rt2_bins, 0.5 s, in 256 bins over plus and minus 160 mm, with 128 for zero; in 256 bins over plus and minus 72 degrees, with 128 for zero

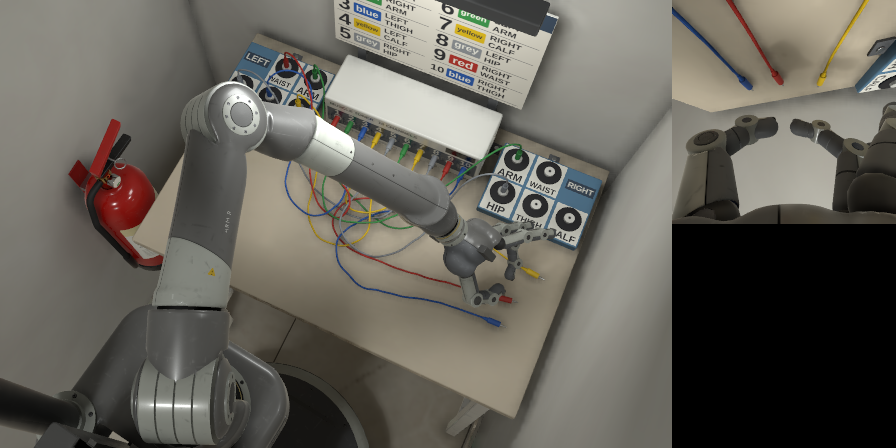R 559 -305 86, 4 -71 -70, 98 -10 16, 14, tips 0 -20 158, 30 124 157, 0 18 160, -30 124 157. Base. Camera 61 -271 1470, 29 21 -93, 52 -85 -3

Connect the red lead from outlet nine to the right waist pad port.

0 128 125 102 128 128 129 231 128 128 128 128 128 128 128 128 128 128 128 128 128 128 128
